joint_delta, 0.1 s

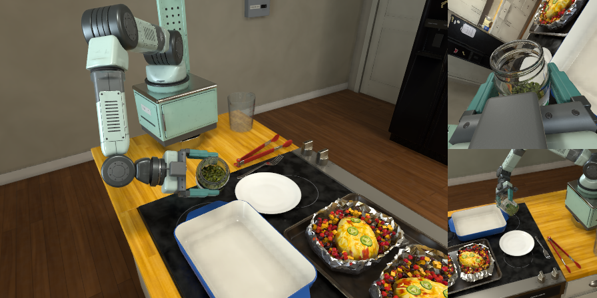R joints 47 65 8 87 61 80 -107, 482 -184 168, 37 89 -26, 59 -44 -68, 84. Camera 990 -536 611, -68 52 -52, 62 78 -2

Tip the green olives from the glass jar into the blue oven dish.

R487510495478544487592490
